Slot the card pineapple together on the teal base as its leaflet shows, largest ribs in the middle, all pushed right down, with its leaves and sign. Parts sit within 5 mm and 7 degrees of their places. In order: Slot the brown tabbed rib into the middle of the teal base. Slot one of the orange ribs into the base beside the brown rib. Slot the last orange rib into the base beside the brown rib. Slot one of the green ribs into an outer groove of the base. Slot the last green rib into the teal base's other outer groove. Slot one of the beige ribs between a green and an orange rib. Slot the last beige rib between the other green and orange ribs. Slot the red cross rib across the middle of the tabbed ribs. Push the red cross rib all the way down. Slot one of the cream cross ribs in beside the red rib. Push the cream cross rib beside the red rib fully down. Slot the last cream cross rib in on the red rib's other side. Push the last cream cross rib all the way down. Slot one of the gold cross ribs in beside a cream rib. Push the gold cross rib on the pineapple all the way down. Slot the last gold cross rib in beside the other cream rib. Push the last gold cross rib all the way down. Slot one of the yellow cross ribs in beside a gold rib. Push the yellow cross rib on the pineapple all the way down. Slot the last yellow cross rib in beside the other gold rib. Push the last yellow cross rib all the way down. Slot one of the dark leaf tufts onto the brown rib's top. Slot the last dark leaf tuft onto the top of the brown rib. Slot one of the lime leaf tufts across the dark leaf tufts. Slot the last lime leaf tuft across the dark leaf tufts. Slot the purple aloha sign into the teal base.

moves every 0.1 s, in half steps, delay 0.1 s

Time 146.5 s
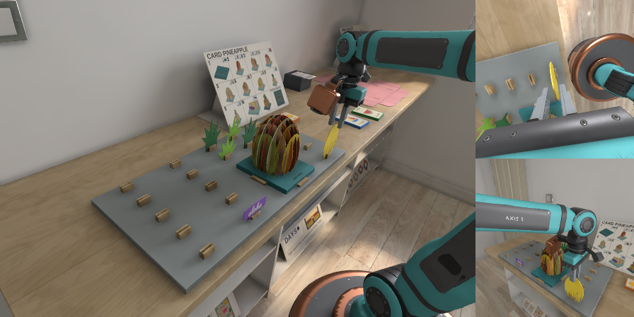C532 R580598455500600500575500434020

hold
R501498498500500500480
hold
hold
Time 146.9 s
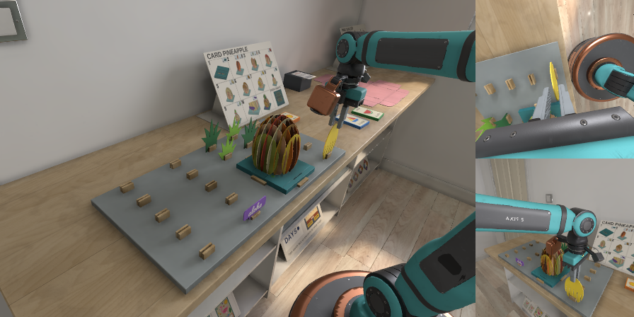C532 R580598455500600500575500434001

hold
R501486498
R501462498
R501436498
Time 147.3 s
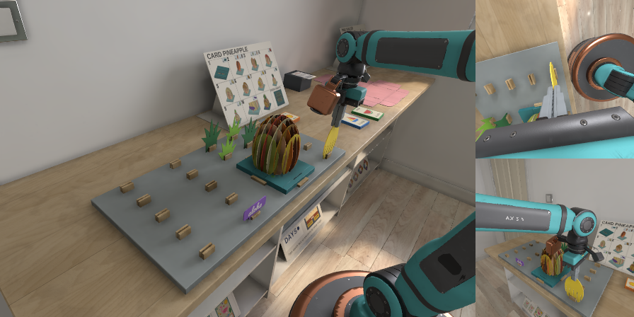C532 R580598455500600500575500434001

R501414498
R493398497
R483382495
R463376490
